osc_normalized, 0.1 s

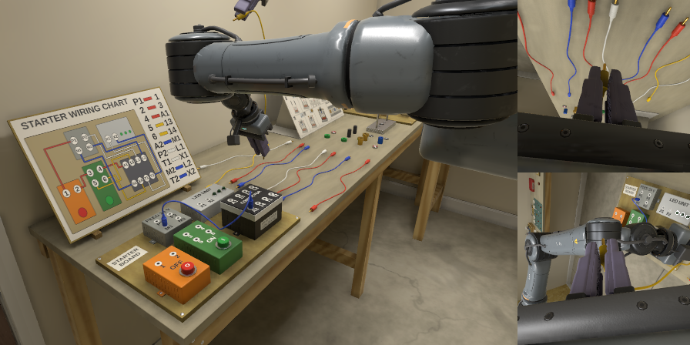R 575 -92 1321, 0 76 -65, 42 -59 -69, 10. L 540 -127 968, -1 -49 -87, 100 0 -1, 11. Base. Camera -19 642 1353, 54 -72 -43, -80 -60 0

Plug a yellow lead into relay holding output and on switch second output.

[-0.006, 0.003, -0.016, -0.005, 0.031, -0.028, 0.99, -0.003, 0.009, 0.025, 0.000, 0.000, 0.000, 1.00, 0.000, 0.000, 0.000]
